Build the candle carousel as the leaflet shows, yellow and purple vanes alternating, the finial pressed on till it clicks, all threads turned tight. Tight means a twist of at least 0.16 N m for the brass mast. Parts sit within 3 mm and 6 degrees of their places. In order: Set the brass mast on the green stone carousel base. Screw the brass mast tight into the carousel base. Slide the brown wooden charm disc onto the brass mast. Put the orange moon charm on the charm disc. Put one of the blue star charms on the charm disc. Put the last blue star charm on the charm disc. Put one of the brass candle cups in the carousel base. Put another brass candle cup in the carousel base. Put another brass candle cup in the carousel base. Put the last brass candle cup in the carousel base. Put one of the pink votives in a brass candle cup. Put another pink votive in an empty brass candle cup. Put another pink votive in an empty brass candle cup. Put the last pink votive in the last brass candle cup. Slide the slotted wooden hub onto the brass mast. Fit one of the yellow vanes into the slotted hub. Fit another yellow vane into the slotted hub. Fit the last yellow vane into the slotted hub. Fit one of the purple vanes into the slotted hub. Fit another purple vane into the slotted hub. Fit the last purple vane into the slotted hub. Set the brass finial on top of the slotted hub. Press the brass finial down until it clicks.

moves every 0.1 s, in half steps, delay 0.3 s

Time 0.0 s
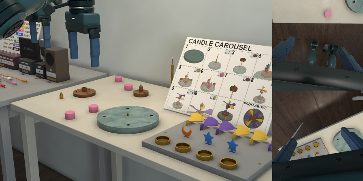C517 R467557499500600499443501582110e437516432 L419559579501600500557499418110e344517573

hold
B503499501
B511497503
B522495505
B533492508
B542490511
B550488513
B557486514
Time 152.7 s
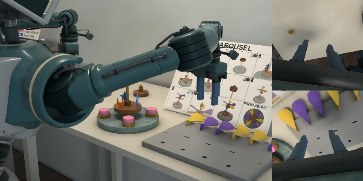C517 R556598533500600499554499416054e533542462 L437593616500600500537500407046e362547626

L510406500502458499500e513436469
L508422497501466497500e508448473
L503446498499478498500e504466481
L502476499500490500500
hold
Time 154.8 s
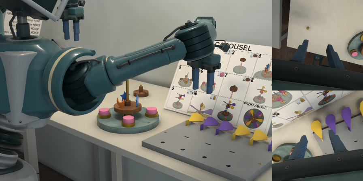C517 R556598562500600499561499420054e539542489 L436564637500600500578500438046e362526631

L524524535512484492500
L540542562517478489500
L555556584518474488500e531508513
L561564597521472488500e543508514
L562566598522474490508e552512516
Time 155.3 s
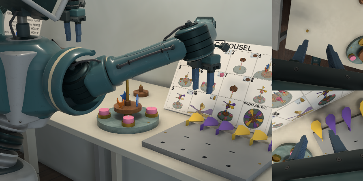C517 R556598562500600499561499420054e539542489 L438567641503600504582500443046e363526632

L560568599520476491500e560516517
L561568601520476491500e563530522
L561570601522474493500e569542523
L560570599523474494500
L560572599523476494500
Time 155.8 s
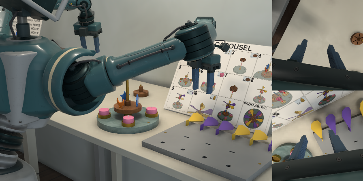C517 R556598562500600499561499420054e539542489 L453583666509597523593500464054e375530636

L559570598525476495500
L554570594524474496500e592566500
L550568584524474496500e595576494
L537560565521478498500
L523542540517484500500
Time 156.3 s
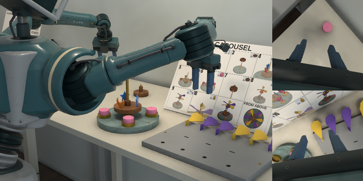C517 R556598562500600499561499420054e539542489 L469602693506590543599500487054e397542640

L511520519512490499500
hold
hold
hold
L501516502
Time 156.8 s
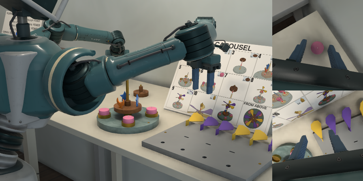C517 R556598562500600499561499420054e539542489 L478616707498582557600500504054e416556638

L503532501
L503536501
L503526501
L502518499
hold
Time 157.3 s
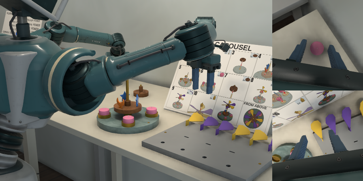C517 R556598562500600499561499420054e539542489 L478619708498582557600499505054e416558638

L501502502
L500502500500500500460
L500502500500500500460
L498500501500500500460
L500498500500500500460
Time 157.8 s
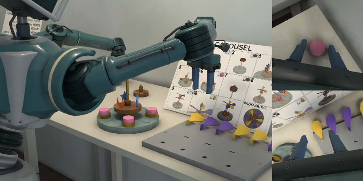C517 R556598562500600499561499420054e539542489 L478623708498582557600499505054e417561638

L500500500500500500490
L500500500500500500490
L500500500500500500490
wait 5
L498484497500490500500
L494466487500478500500
L485456460500456500500
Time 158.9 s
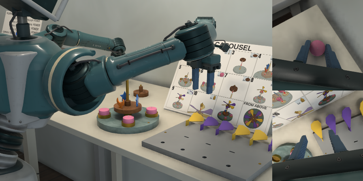C517 R556598562500600499561499420054e539542489 L478623708498582557600499505036e417561638

L477456431500436500500e522480485
L475460406501424502500
L474466387501420502500
L481472375501420502500
L486476369500418500500
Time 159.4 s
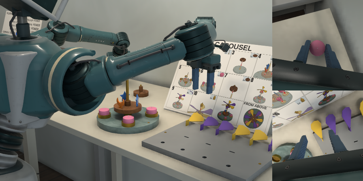C517 R556598562500600499561499420054e539542489 L475615700481582554594499535036e420556635

L492480363498418501500e531488474
L499482360498418501500
L508486359498418501500
L512492361498420501500
L519494361500420500500
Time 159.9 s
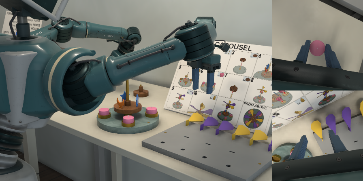C517 R556598562500600499561499420054e539542489 L471608667450582527546499589036e427552630

L527494361500418500500e508488490
L534500365500418500500
L539504369499418498500
L545510375499418498500
L549514384497418499500
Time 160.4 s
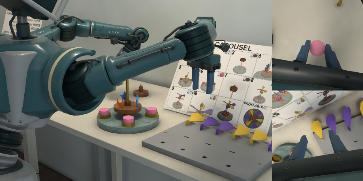C517 R556598562500600499561499420054e539542489 L475605630445583485473499596036e431550626

L550522396497420499500
L546528415499424498500e483496514
L534528443499440498500e482494512
L521526471499458498500
L510516490499478498500
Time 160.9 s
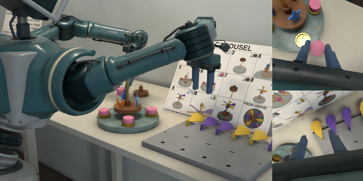C517 R556598562500600499561499420054e539542489 L487608598470582452415499552036e429550628

L503506498
hold
hold
hold
L500504500
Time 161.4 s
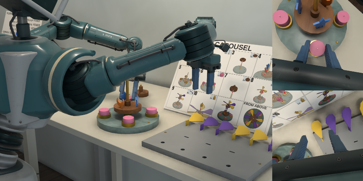C517 R556598562500600499561499420054e539542489 L492613590488582444402500522036e426550630

L501508497
L501510497
L500512500
L500512500
L500512500
L500510500
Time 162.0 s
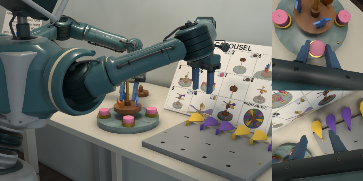C517 R556598562500600499561499420054e539542489 L492615590488582444402501522036e426550630

L500506500
hold
hold
L500500500
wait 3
L500500500500500500510
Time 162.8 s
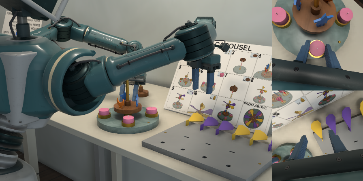C517 R556598562500600499561499420054e539542489 L492617590488582444402501522036e427552630

hold
hold
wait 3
L500478500
L495454503504500499500
L475440524515500497500
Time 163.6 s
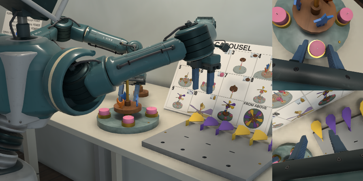C517 R556598562500600499561499420054e539542489 L492617590488582444402501522046e427552630

L452438550524500493500
L429446573530500491500
L411460587534500494500
L403472592534500494500
L401478596533500495500e387458512
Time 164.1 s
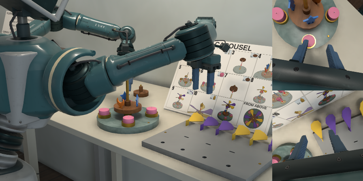C517 R556598562500600499561499420054e539542489 L485604597491589455402501522046e419541631

L403484595534500494500e390466505
L408490589534500494500e393478500
L427494571530500494500e417490499
L452496550524500496500e442504501
L476498526516500499500e472506502
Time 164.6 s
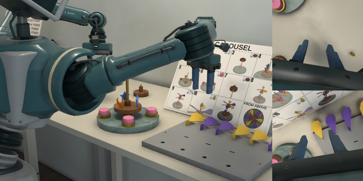C517 R556598562500600499561499420054e539542489 L459597622498599485402501522046e389528635

hold
L501500502
hold
hold
hold
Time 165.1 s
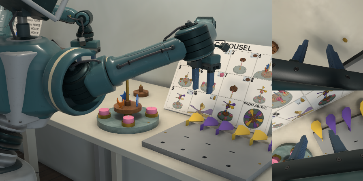C517 R556598562500600499561499420054e539542489 L450597630501600500402501522046e375528635

B496500495
B485499484
B474498472
B472498470
B482499481
hold
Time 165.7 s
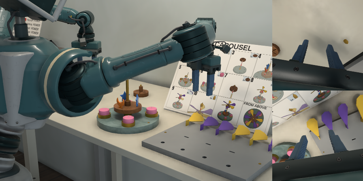C517 R555598552500600499557499418054e534542480 L451597625500600500403500526046e377528633

hold
hold
hold
hold
hold
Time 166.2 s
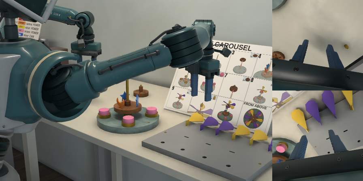C517 R553598543500600499554499416054e529542472 L452597620500600500404500529046e378528630

L517504510504502499486
L539510522509506496500
L566518537514508495500
L587524550515510494500
L603526558515510494500
L608528562517510493500
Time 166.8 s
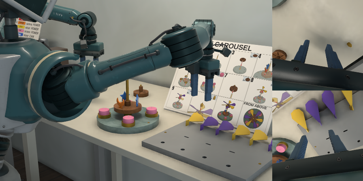C517 R553598543500600499554499416054e529542472 L456598622502600503405501531037e382528630

L609528561517510493500e592526483
L608528560516510492500e591530477
L605526559516510492500
L598524555516510492500
L577518542516510492500
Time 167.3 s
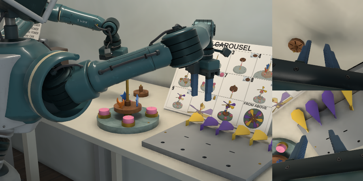C517 R553598543500600499554499416054e529542472 L482605637507598517408500540032e405533628

L554512529513508491500
L526506516
L509502506
hold
hold
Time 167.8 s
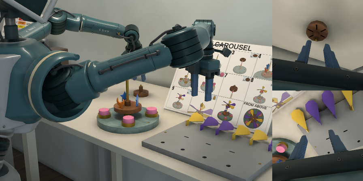C517 R553598543500600499554499416054e529542472 L505610650516594529412500547032e423544622

L500512500
L500526500
L500538500
L500540500
L500534500
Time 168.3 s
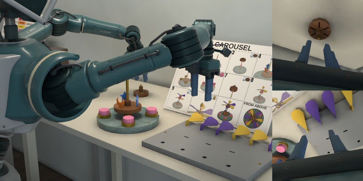C517 R553598543500600499554499416054e529542472 L506611650517594530412501548032e424545622

L500524500
L500514500
L500508500
L500504500
hold
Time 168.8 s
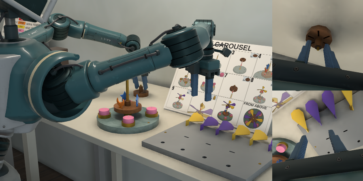C517 R553598543500600499554499416054e529542472 L506620650517594530412501548032e425549623

L500500500500500500468
hold
hold
hold
hold
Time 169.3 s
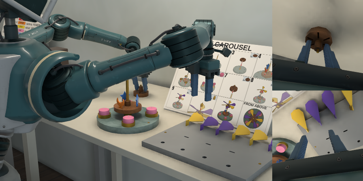C517 R553598543500600499554499416054e529542472 L506621650517594530412501548023e425549623

hold
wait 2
L499480496
L498456489
L494432466
L490418439
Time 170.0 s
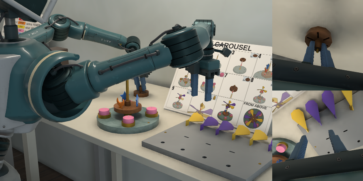C517 R553598543500600499554499416054e529542472 L506621650517594530412501548016e425549623

L489414420500498500500
L487416410
L485422404e488434467
L485424399
L485428396
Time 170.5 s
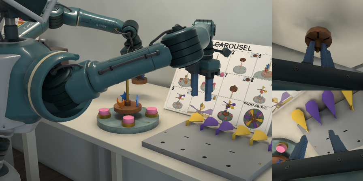C517 R553598543500600499554499416054e529542472 L504602636517594530412501547016e421537621

L484432395500498500500
L483434393
L485436392
L483440390
L482448389
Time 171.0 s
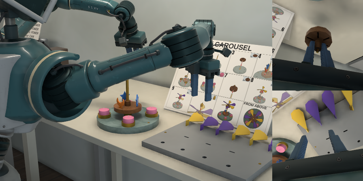C517 R553598543500600499554499416054e529542472 L499582609517594531411501546016e418521611

L483460393
L485474404500498500500
L490496432
L495514460
L499514484
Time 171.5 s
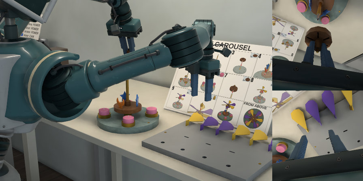C517 R553598543500600499554499416054e529542472 L495568579516594531411500546016e419511598

L499506496
hold
hold
hold
hold
L500502500
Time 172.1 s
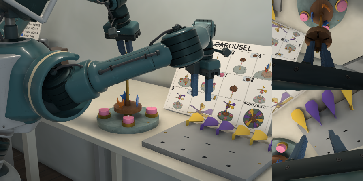C517 R553598543500600499554499416054e529542472 L494570572516594531411501545016e420510593

L499506498
L498510497
L498512497
L499512498
L500510500
L500510500
L500514500
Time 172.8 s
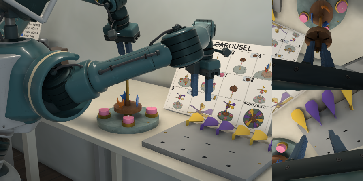C517 R553598543500600499554499416054e529542472 L493572571516594531411500545016e421510593

L500514500
L499512498
L499510498
L501512497
L501512497
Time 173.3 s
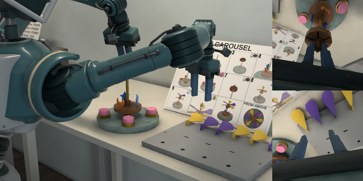C517 R553598543500600499554499416054e529542472 L493575571516594531411500545016e421511594

L499512498
L499510498
hold
L501504497
hold
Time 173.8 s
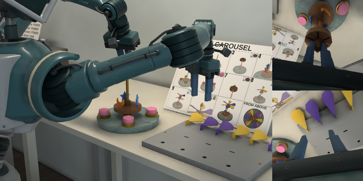C517 R553598543500600499554499416054e529542472 L493578571516594531411500545016e422511594

hold
L500500500500500500500
hold
hold
hold
L500500500500500500510
L500500500500500500509
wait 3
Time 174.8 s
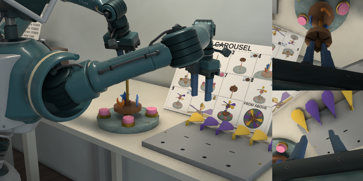C517 R553598543500600499554499416054e529542472 L493578571516594531411500545021e422511594

hold
R500482500 L500478500
R498464501502500499460 L498456501
R495466503504496495500 L490446507497500502500
R491484508507490488500 L478450517493500504500
R482522517514482478500 L452468540491500504500
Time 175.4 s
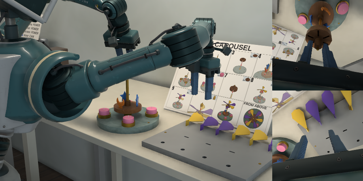C517 R553595543500600500554499416054e529541472 L493575571516594531411500545025e422511594

R472560524521478474500 L424488559487500506500
R468584527523476473500 L409508572486500507500
R469588526522478475500 L405520577486500507500
R476572519518484483500e504524481 L403528578487500509500
R487550509512488489500 L402532576487500509500
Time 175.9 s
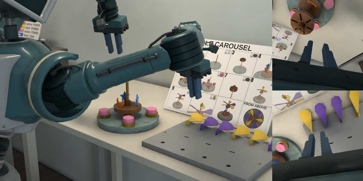C517 R548600547516598513566499425014e529542467 L481567581513596523411501545025e410509603

R495524503 L402536576487500509500e400542559
L404538575487500509500e397548548
R500500500 L406536571488500508500
L412536567488498508500
L433530551488498508500
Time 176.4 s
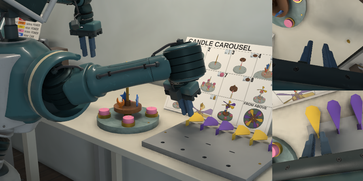C517 R543614551525593527574500433014e530548462 L454575602506599511411501545025e384518623

L456520535490500507500
L478510517
hold
hold
L500500500498500501500
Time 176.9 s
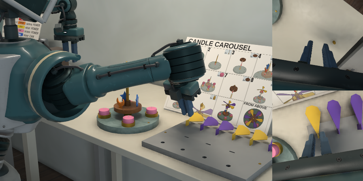C517 R543614551525593527574500433014e530549462 L437582615501600500411501545025e363531630

hold
L500500500500500500500
R500502500
R500514500
R499524503
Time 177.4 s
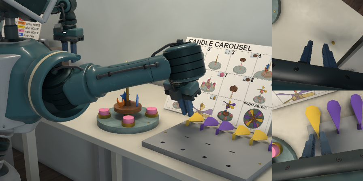C517 R543614551525593526574500433014e530549462 L436582615501600499411501545025e362532631

R499526503
R501520502
R500514500
R500508500
hold
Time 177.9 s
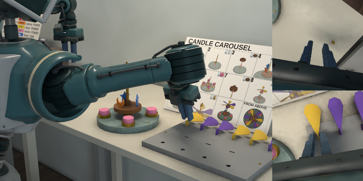C517 R543619551524593526574500433014e530550463 L436582615501600500411501545025e362532631

hold
R500500500500500500486
hold
hold
hold
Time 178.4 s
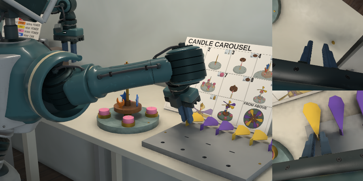C517 R543620551525593526574500433014e530551464 L436582615501600500411501545025e362532631

hold
hold
R500480500
R499456503
R495424511e492468503
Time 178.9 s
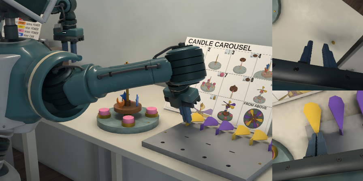C517 R543620551525593527574500433002e530551464 L436582615501600500411501545025e362532631

R490406521e492460513
R478400539e491452533
R463406556498496501500e492450552
R450414565497486502500e491452564
R438422569493474504500e488456568
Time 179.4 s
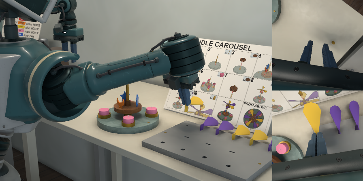C517 R542603554525593527574500433002e529545464 L436582615501600500411501545025e362532631

R423430564490462507500e484462569
R411438558488456508500e481468568
R402446547488454508500e479470565
R395452535489456505500
R393462520491468504500
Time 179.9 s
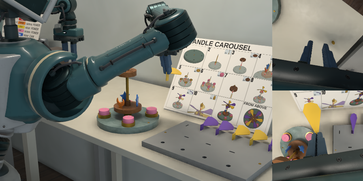C517 R523580573514596525589499454002e525531485 L436582615501600500411501545025e362532631

R399474508495480503500
R422490500
R451504495498498501500
R476506497
hold
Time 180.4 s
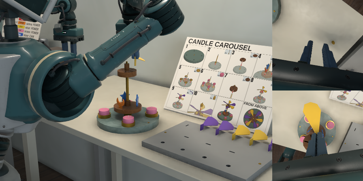C517 R498571578505598520598499478002e519525495 L436582615501600500411501545025e362532631

hold
hold
R503502501500498500500
R505506504500496500500
R504508507500496500500
R503508505
